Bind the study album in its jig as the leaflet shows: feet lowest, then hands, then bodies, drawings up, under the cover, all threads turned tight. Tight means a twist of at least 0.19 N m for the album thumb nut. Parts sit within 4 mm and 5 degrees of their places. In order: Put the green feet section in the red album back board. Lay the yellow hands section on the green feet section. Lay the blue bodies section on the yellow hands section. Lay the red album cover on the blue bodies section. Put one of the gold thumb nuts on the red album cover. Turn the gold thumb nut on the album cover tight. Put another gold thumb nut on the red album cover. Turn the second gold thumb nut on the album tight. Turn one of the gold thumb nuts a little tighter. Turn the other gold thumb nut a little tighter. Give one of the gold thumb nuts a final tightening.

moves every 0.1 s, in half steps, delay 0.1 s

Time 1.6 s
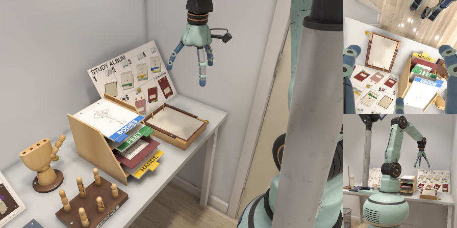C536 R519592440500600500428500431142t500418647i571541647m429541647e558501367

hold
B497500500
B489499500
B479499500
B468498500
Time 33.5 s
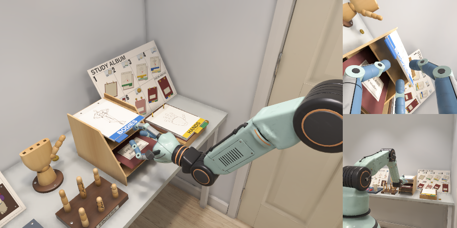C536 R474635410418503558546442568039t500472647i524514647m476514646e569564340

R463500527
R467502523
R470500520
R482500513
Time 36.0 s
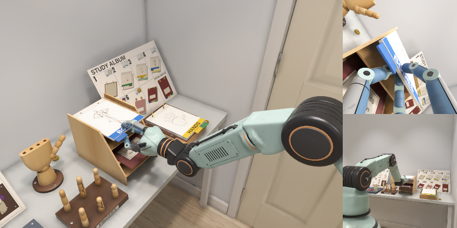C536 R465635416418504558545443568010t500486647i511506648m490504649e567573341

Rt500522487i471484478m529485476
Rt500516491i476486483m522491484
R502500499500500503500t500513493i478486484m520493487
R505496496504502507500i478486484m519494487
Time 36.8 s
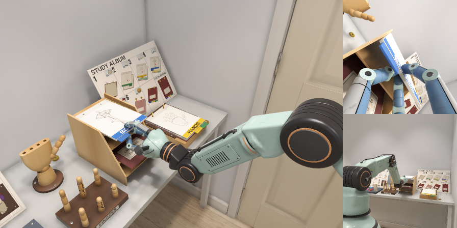C536 R468634414419493558551443564002t500491645i510506647m493500645e567574341

R580496442505500506500t500518489i473483478m525490480
R587496438t500520487i470482475m528488477
R588498437503500503500
R587498438
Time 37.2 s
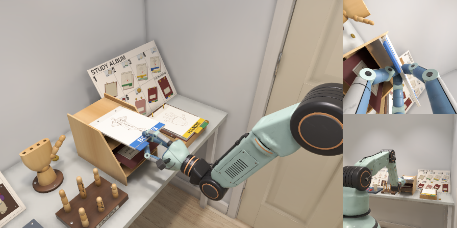C536 R485633402420487558554443562002t500491644i509506647m493499645e569564340

R586498444503500503500m528489478
R588498477
R590500515t500519488i472481476
R578498554
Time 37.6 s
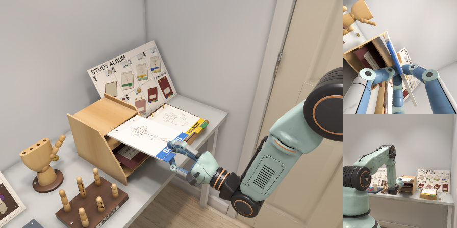C536 R504632391420486558555443562002t500491644i508506646m493499645e573557341

R568498579
R566500589
R563502588500500500500
R559500589
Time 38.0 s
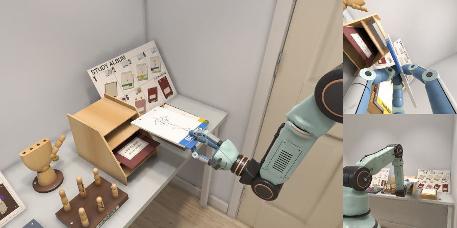C536 R520632406420485558555444562002t500491644i509506646m493499645e584557351

R554500591
R537506598499500498500
R515512603497502497500
R495516605497502497500
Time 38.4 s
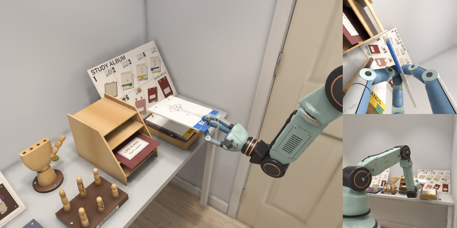C536 R531633426420486558554444562002t500491644i509506646m493499645e594560361

R482516602497502497500
R477518599496502495500
R479520589496502495500
R485524563
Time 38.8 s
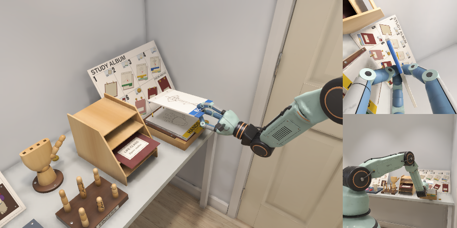C536 R528637449420490559553443563002t500491644i508506646m493499645e597572366

R492528533499502498500
R495520512
hold
hold
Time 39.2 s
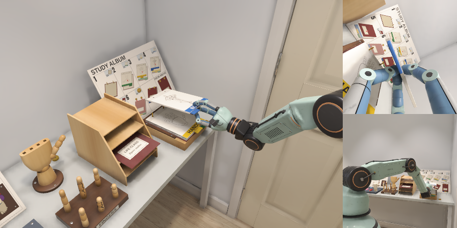C536 R526642459420492559553443563002t500491644i508506646m493498645e598582368

hold
hold
hold
R497512497506498498500
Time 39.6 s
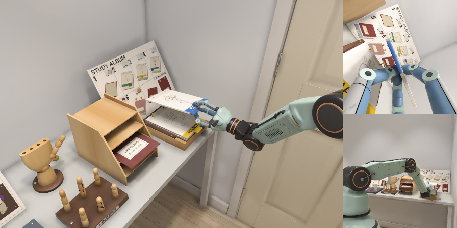C536 R526642459420492560553443563002t500491644i508506646m493498645e598582368

R496528495512498495500
R495542497515498493500
R495550497515498493500
R497548497
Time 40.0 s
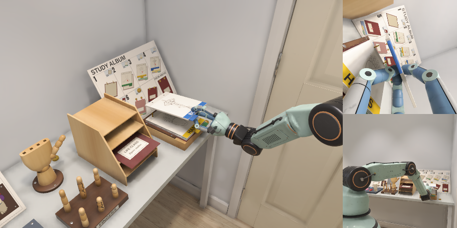C536 R525649458419491558549436559002t500491644i508506646m493498645e598588369

R500536497
R502518499
hold
R500500500
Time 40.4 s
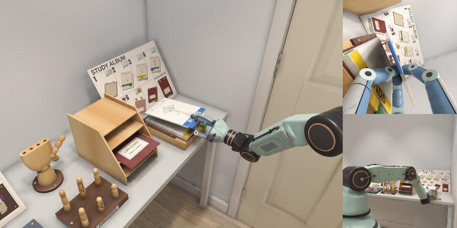C536 R525656458418490557548434558002t500491644i508506646m493498645e598596369

hold
R500500500502500499500
R500504500
R500508500502502499500
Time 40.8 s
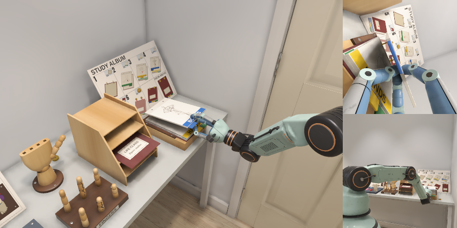C536 R525656458418491557548434557002t500491644i508506646m493498645e598596369

R499514498
R499514498
R500516500500500500500
R501514502499500498500
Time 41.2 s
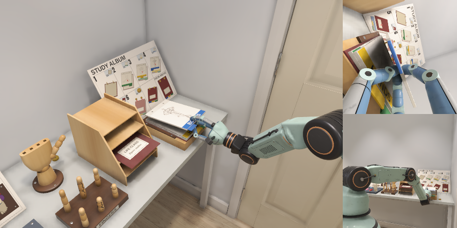C536 R524659457419491558548433557002t500491644i508506646m493498645e598598368

R500510500498500494500
R500504500495500491500
hold
hold
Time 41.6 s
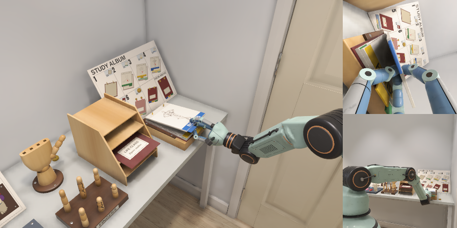C536 R524661457419497558545433559002t500491644i508506646m493498645e598598368

R500498500493500504500t500515491i478485483m522491484
R500496500487500509500t500505497i492494495m508497495
R500494500486500512500t500499500i501500500m499500500
R500496500486500512500t500497500i503502500m497502500
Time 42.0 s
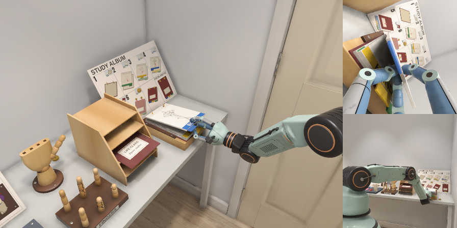C536 R524661458419497558547438563003t500490645i509507647m492499645e598596368

R500496500485500510500t500495500i504502500m496502500
R502496499487498509500t500482501i514509499m485511501
R509496492t500479501i515508499m486512501
R519498486498500501500t500479501i511505500m488511501
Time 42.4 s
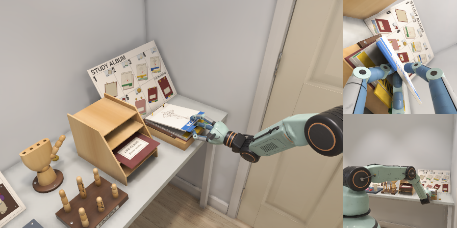C536 R525660457418497558551448569022t500479645i517511647m485504646e598595368

R524504485m494508500
R523508483t500502500i501500500m497506500
R524512482t500507500
R526510481m500503501
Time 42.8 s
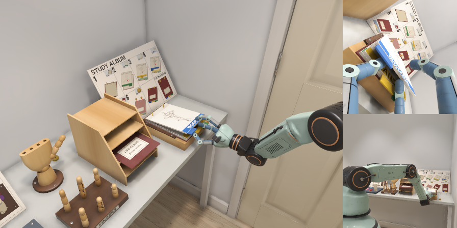C536 R530661454419497558551449569045t500466646i525514646m474514646e599592369

R532506475t500504500m501501500
R534500466t500503500m501499500
R511496446t500502501
R480496428500500497500
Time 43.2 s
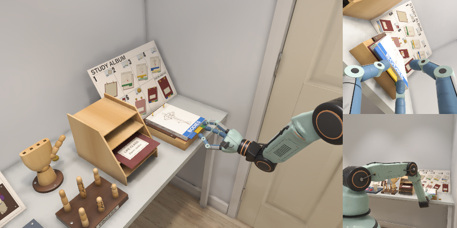C536 R536662447419497558551449569041t500472646i525514646m475515647e601588370

R455494420499498496500
R441494416499498496500t500499500
R438494416499500496500
R440494417499500496500
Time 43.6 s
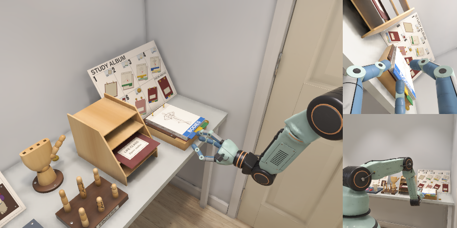C536 R527661429418500558549448569041t500472647i525514646m475515646e593580365

R438492419500498497500
R438494422502498496500
R430496428
R424496436500500497500
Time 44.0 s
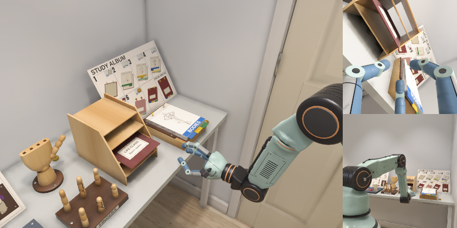C536 R513659412418502558547446569041t500472647i525514646m475515646e581574356

R417496453
R416496470499500498500
R430500483
R451500492
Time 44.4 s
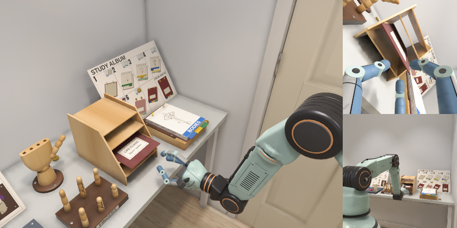C536 R495658403418504558547445570041t500472647i525514646m475515646e571574347

R476500497
hold
hold
R482500513
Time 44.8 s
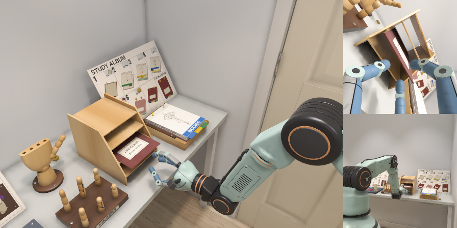C536 R491658402418504558547445570041t500472647i525514646m475515646e569576344

R463502524
R458502528
R463500527
R466498524
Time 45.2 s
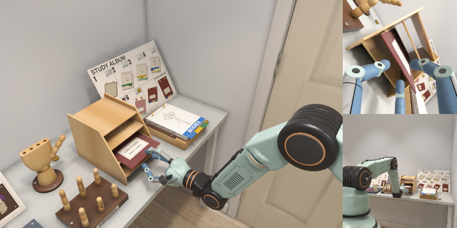C536 R483659407418504558547445570041t500472647i525514646m475515646e568579344

R470500520
R484500512
hold
R500498500
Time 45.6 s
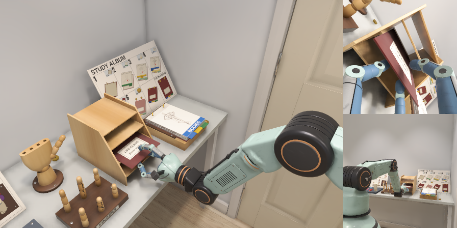C536 R478659411418504558547445570041t500472647i525514646m475515646e567584344

hold
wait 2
Rt500506500i496498500m504497500
hold
hold
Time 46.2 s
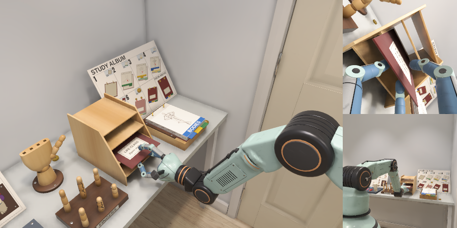C536 R478659411418504558547445570040t500473647i524514646m476514646e567583344

Rt500506500i496498500m504498500
Rt500506500i496498500m504498500
Rt500506500m504498500
Rt500506500i496498500m504498500
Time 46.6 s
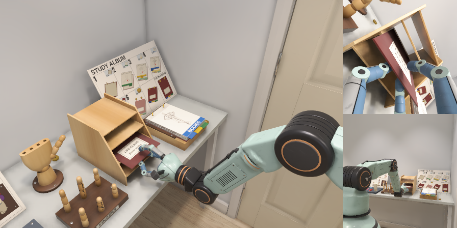C536 R478659411418504558547445570027t500481647i519511646m481511647e567583344

Rt500506500i496498500m504498500
Rt500506499i496498500m504497500
Rt500501499i496497500m504497500
Ri496497500m504497500
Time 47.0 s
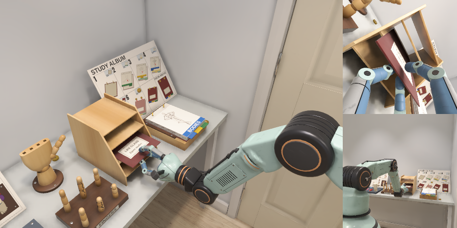C536 R478659411418504558547445570016t500487647i515509646m485509647e567583344

Rt500498500i496497500m505498500
Ri496498500m505498500
Ri496498500m505498500
Ri496498500m505497499
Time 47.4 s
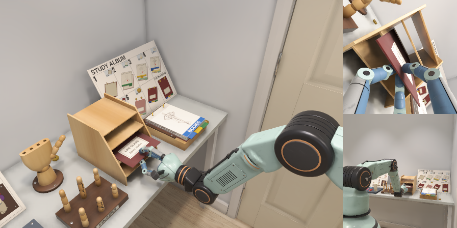C536 R478659411418504558547445570010t500487646i511506647m489506647e567583344

Ri499500500m506497499
Rt500503499i495497497m507497497
Rt500513494i483491489m517491489
Rt500520488i473485479m526486478
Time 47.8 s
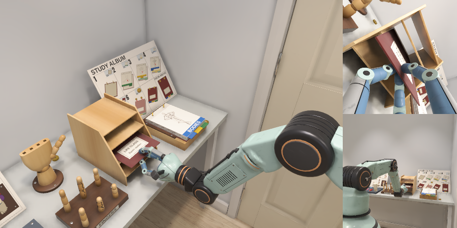C536 R478659411418504558547445570006t500487646i510505647m492503647e567583344

Rt500520487i471485476m528486475
R506498495503502503500t500519488i471485477m528487477
R516492488506502510500
R536490474508500512500
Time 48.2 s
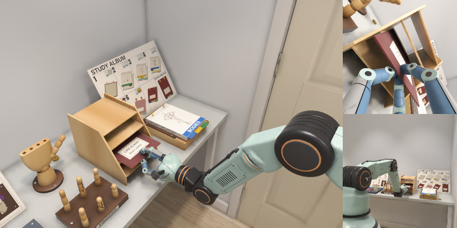C536 R479658410419503558548445569000t500492644i508503645m494501645e567583344

R557494459505500509500
R573494447504500505500t500519488
R582496442503500503500
R584498441503500503500
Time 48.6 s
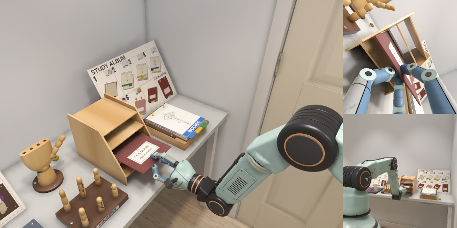C536 R490657402419496558551446567000t500492644i508503646m494501645e568579344

R584498441503500503500
R585498443503500503500
R588496446503500503500
R586486474503500503500
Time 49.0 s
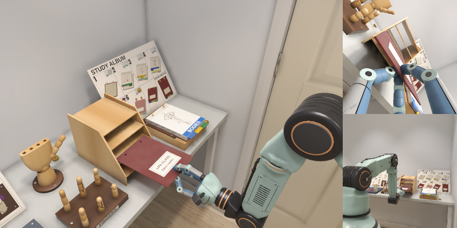C536 R509656389419494558551446567000t500492644i508504646m494501645e570573345

R578472517
R570462556
R564458574
R558458577
